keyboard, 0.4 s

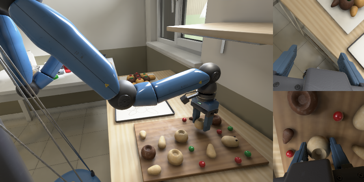R 248 412 515, 0 100 0, 39 0 -92, 50. L -310 286 972, 35 85 39, 74 0 -67, 94. Base. Camera 459, -3 43 90, 100 6 0

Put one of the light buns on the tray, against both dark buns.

R> a24 r36 w36 x1
